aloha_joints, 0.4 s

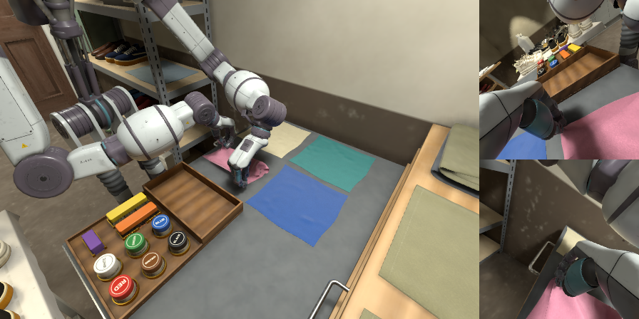R joints 22 12 -61 106 28 -66 -15, 344 228 34, -1 0 -100, 20 98 0, 0, tips 23 66 148, 30 81 153, 6 65 152. L joints 28 31 -39 95 70 -75 -68, 515 85 34, 1 -1 -100, 16 99 -1, 0, tips 18 -52 153, 31 -60 154, 6 -61 154. Torso joints 562. Base. Camera 804 -412 606, -39 66 -64, 87 50 -2
[0.496, 0.541, -0.688, 1.654, 1.224, -1.307, -1.186, 0.00, 0.018, -0.052, 0.153, 0.031, -0.060, 0.154, 0.006, -0.061, 0.154, 0.392, 0.210, -1.072, 1.841, 0.488, -1.144, -0.262, 0.00, 0.023, 0.066, 0.148, 0.030, 0.081, 0.153, 0.006, 0.065, 0.152, 0.562, 0.000, 0.000, 0.000]

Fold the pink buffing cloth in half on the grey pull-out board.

[0.512, 0.526, -0.694, 1.640, 1.220, -1.311, -1.182, 0.00, 0.024, -0.072, 0.146, 0.029, -0.048, 0.149, 0.007, -0.054, 0.151, 0.392, 0.211, -1.072, 1.841, 0.489, -1.143, -0.262, 0.00, 0.023, 0.071, 0.145, 0.030, 0.075, 0.151, 0.006, 0.063, 0.151, 0.562, 0.000, 0.000, 0.000]
